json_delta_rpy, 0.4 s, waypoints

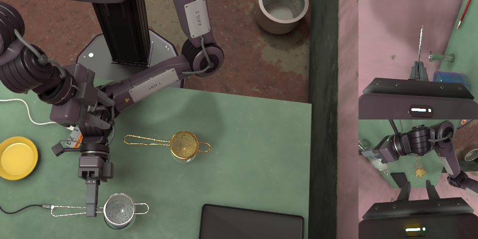R 441 129 1122, 3 49 -87, -100 -1 -4, 41. L 637 107 978, 99 13 -2, -2 0 -100, 2. Camera 661 308 1891, -28 -3 -96, -12 99 1

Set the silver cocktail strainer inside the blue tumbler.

{"right": {"position": {"x": 0.5, "y": -0.7, "z": -0.1}}, "left": {"position": {"x": 9.9, "y": -10.0, "z": -44.9}, "rotation": {"roll": -0.2, "pitch": 1.6, "yaw": 0.0}, "grip": 0.00}}
